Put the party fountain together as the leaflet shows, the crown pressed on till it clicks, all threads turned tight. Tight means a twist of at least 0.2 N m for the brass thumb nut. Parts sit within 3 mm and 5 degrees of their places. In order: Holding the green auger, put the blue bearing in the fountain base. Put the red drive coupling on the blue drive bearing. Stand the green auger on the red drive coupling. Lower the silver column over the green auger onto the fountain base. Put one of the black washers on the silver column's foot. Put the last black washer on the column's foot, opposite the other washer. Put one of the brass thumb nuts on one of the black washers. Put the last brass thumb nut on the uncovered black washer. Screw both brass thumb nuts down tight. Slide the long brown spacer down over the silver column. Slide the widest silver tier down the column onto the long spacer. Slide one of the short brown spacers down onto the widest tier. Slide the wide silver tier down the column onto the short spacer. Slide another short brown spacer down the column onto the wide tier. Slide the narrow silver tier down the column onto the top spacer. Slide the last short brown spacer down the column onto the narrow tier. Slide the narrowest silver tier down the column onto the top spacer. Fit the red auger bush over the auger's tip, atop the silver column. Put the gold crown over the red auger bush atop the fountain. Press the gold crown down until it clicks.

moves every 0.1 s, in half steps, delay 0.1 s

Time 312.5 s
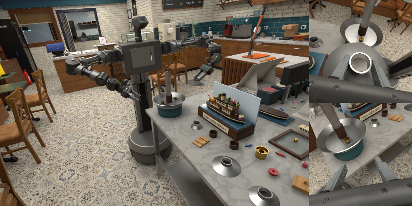C527 R458627527582557494492500400066e345560543 L571608564423558472465499594049e615551650

L436394476
L434396474
L428398471
L422402471
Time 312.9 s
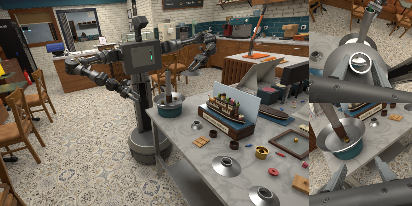C527 R457627526582557494492500400066e345560544 L558587559424558471464499593049e613543647

L413414468
L407428465e473462449
L396454461e470468439
L388474460
